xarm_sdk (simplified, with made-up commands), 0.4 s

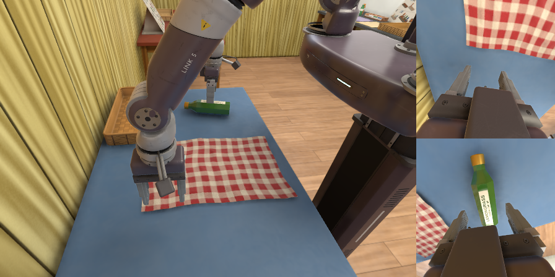R 373 -329 90, 0 0 -100, -23 -97 0, 88. L 541 161 107, 1 0 -100, -100 0 -1, 65. Base. Camera 491 468 509, -11 -77 -63, -99 12 3
right.set_servo_cartesian([372.5, -328.9, 90.0, -179.9, -0.3, -13.2])
right.set_gripper_position(796)
left.set_servo_cartesian([541.4, 161.0, 107.2, -179.5, -0.2, -89.9])
left.set_gripper_position(592)
base.move(0.0, 0.0, 0.0)

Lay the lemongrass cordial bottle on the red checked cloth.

right.set_servo_cartesian([370.0, -328.9, 61.7, -179.9, -0.2, -13.2])
left.set_servo_cartesian([541.5, 160.9, 107.0, -179.6, -0.2, -89.9])
